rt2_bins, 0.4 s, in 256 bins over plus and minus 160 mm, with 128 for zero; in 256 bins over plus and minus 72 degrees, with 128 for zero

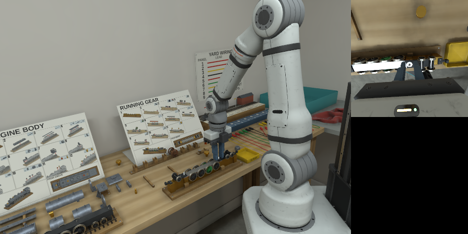R 239 -251 931, 0 0 -100, -78 -63 0, 21. Base. Camera 289 590 1403, 13 -94 -33, -99 -11 -9

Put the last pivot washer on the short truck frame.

0 129 126 141 128 128 128 199 128 128 128
